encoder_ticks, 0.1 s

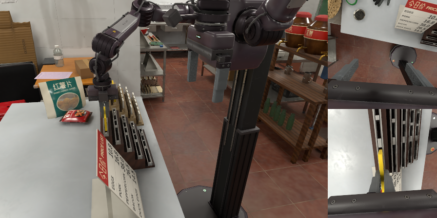R joints 93 -4 -117 52 -70 19 64, 581 1 264, 0 0 -100, -99 10 0, 7. L joints -2 139 0 101 -75 47 109, 406 454 546, 0 0 -100, 0 -100 0, 110. Torso joints 934. Base. Camera 664 895 743, -31 -83 -46, -94 34 3
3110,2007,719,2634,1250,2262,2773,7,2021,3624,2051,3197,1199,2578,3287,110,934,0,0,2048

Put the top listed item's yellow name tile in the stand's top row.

3111,2012,721,2642,1250,2258,2776,0,2021,3624,2051,3198,1199,2578,3287,110,934,0,0,2048
